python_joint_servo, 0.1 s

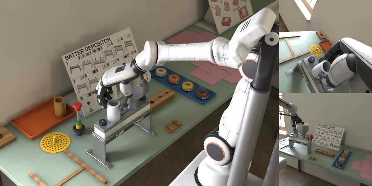R joints 5 -15 130 24 39 -65, 517 53 245, 6 0 -100, 89 44 5, 46, tips 21 32 176, 30 100 178, 6 101 178, -18 93 173, -39 95 156. Torso joints 494. Base. Camera -334 1040 1276, 48 -65 -60, -79 -61 3
arm.servo_j([0.079, -0.267, 2.273, 0.426, 0.682, -1.135])
arm.gripper.move(0.046)
arm.move_thumb(0.021, 0.032, 0.176)
arm.move_index(0.030, 0.100, 0.178)
arm.move_middle(0.006, 0.101, 0.178)
arm.move_ring(-0.018, 0.093, 0.173)
arm.move_little(-0.039, 0.095, 0.156)
torso.move(0.494)
base.move(0.000, 0.000, 0.000)

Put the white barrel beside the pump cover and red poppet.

arm.servo_j([0.078, -0.267, 2.277, 0.429, 0.677, -1.136])
arm.gripper.move(0.049)
arm.move_thumb(0.021, 0.031, 0.176)
arm.move_index(0.030, 0.102, 0.178)
arm.move_middle(0.006, 0.103, 0.178)
arm.move_ring(-0.018, 0.097, 0.173)
arm.move_little(-0.039, 0.099, 0.156)
